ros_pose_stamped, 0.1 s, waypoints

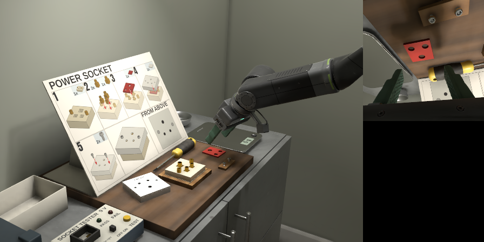R 709 123 87, 56 7 -82, -12 99 0, 63. Camera -58 892 550, 72 -59 -36, -63 -78 1
pose: {position: {x: 0.7088, y: 0.1234, z: 0.0872}, orientation: {x: -0.056, y: 0.953, z: 0.017, w: 0.296}}
gripper: {position: 0.0625}

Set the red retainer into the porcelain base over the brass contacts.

pose: {position: {x: 0.7248, y: 0.1210, z: 0.0680}, orientation: {x: -0.119, y: 0.934, z: 0.043, w: 0.334}}
